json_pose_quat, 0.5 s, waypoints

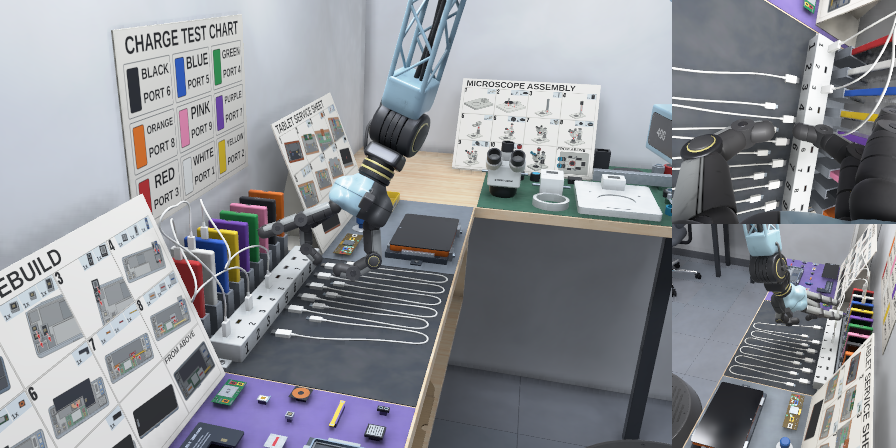R 735 24 93, 44 31 -84, 90 -7 44, 21, tips 0 -24 158, 30 123 159, 0 21 160, -30 123 158. Base. Camera 640 1054 574, 7 -93 -36, -100 -8 1
{"arm": {"position": [0.735, 0.024, 0.093], "rotation": [0.048, 0.679, 0.680, 0.275], "gripper": 0.021, "thumb": [0.000, -0.024, 0.158], "index": [0.030, 0.123, 0.159], "middle": [0.000, 0.021, 0.160], "ring": [-0.030, 0.123, 0.158]}, "base": [0.000, 0.000, 0.000]}

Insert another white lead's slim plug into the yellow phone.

{"arm": {"position": [0.732, 0.034, 0.087], "rotation": [0.070, 0.481, 0.852, 0.194], "index": [0.030, 0.125, 0.156], "ring": [-0.030, 0.125, 0.157]}}
